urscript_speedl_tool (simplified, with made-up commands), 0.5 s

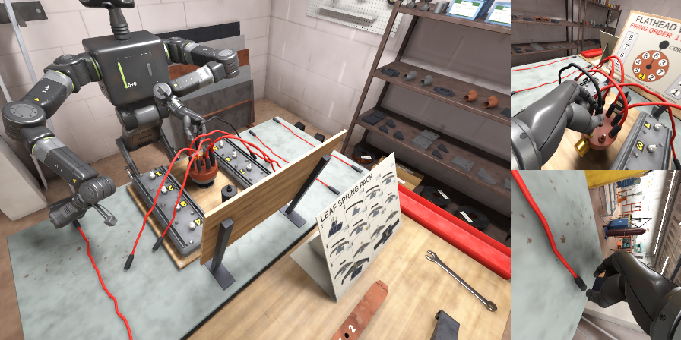R -596 716 488, -46 77 44, -69 0 -73, 17, tips 15 24 124, 15 69 125, 6 43 74, -10 40 66, -21 39 60. L -193 555 739, 18 67 -72, -98 4 -20, 2, tips 16 -35 123, 16 -60 124, 6 -45 63, -10 -43 56, -22 -42 51. Base. Camera 764, 3 68 73, 100 -5 0

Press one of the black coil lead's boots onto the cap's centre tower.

right: speedl(in_tool([0.000, 0.000, 0.000, 0.00, 0.00, 0.00]), a=5)
right: rq_move(211)
right: set_thumb([0.000, 0.000, 0.000])
right: set_index([0.000, 0.000, 0.000])
right: set_middle([0.000, 0.000, 0.000])
right: set_ring([0.000, 0.000, 0.000])
right: set_little([0.000, 0.000, 0.000])
left: speedl(in_tool([-0.003, -0.003, -0.002, 0.00, 0.00, 0.00]), a=5)
left: rq_move(255)
left: set_thumb([0.000, 0.000, 0.000])
left: set_index([0.000, 0.000, 0.000])
left: set_middle([0.000, 0.000, 0.000])
left: set_ring([0.000, 0.000, 0.000])
left: set_little([0.000, 0.000, 0.000])
set_base([0.000, 0.000, 0.000])
